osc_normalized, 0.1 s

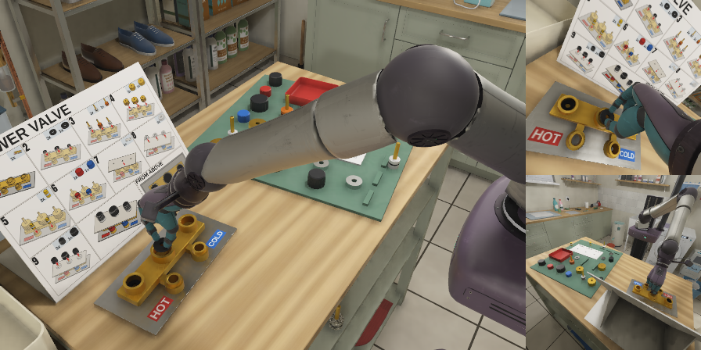R 618 319 928, 0 8 -100, 100 0 0, 7, tips 15 31 124, 16 60 125, 7 45 63, -11 43 56, -22 42 51. Base. Camera 115 682 1577, 45 -62 -64, -81 -59 0

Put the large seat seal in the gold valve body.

[0.005, 0.001, -0.025, 0.000, 0.000, 0.000, 1.00, 0.000, 0.000, 0.000, 0.000, 0.000, 0.000, 0.000, 0.000, 0.000, 0.000, 0.000, 0.000, 0.000, 0.000, 0.000, 0.000, 0.000, 0.000]
